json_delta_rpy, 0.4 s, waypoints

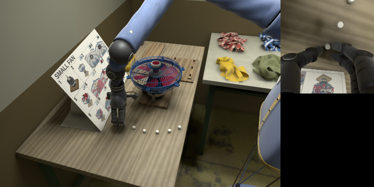R 742 127 18, 0 2 -100, -27 96 2, 20, tips 0 -22 176, 15 20 178, -15 21 178. Base. Camera 316 779 782, 34 -70 -62, -91 -41 -4

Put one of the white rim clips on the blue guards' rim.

{"arm": {"position": {"x": -0.3, "y": 0.2, "z": -8.3}, "rotation": {"roll": 0.1, "pitch": 0.4, "yaw": 0.0}, "thumb": {"thumb_x": 0.0, "thumb_y": 1.7, "thumb_z": 0.3}, "index": {"index_x": 0.0, "index_y": -2.1, "index_z": 0.0}, "middle": {"middle_x": 0.0, "middle_y": -1.4, "middle_z": 0.5}}, "base": {"forward": 0.1, "left": -0.1, "turn_left": 0.0}}
